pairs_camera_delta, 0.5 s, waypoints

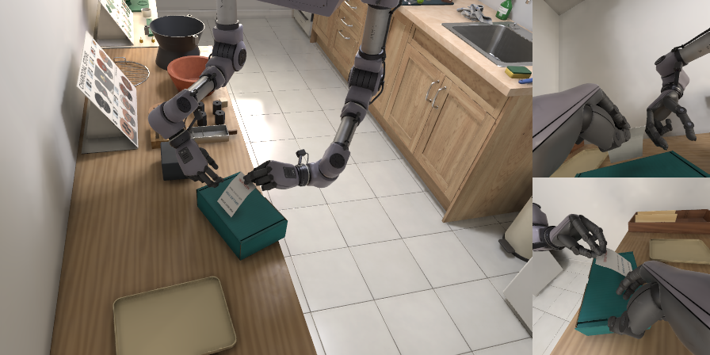R -150 -13 1229, 50 42 76, 25 77 -59, 40, tips 15 19 124, 23 75 125, 5 74 125, -11 40 66, -27 37 59. L -52 4 1152, -91 31 27, 36 30 88, 0, tips 15 -36 124, 20 -46 124, 5 -49 124, -12 -43 56, -28 -40 51. Base. Camera 1748, 8 -74 -67

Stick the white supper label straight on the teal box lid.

R: position x=+8 y=+11 z=-7 rotation rx=-0.2 ry=-0.9 rz=-1.3 grip=+1 thumb thumb_x=+0 thumb_y=-1 thumb_z=+0 index index_x=+0 index_y=+0 index_z=+0 middle middle_x=+0 middle_y=+0 middle_z=+1 ring ring_x=+0 ring_y=+0 ring_z=+0 little little_x=+0 little_y=+0 little_z=+0 | L: position x=+5 y=+20 z=+26 rotation rx=+1.7 ry=+1.3 rz=-1.3 thumb thumb_x=+2 thumb_y=-9 thumb_z=-3 index index_x=+0 index_y=+4 index_z=-2 middle middle_x=+0 middle_y=+1 middle_z=-1 ring ring_x=+0 ring_y=+0 ring_z=+0 little little_x=+0 little_y=+1 little_z=+0 | base forward=+0 left=+0 turn_left=+0.0
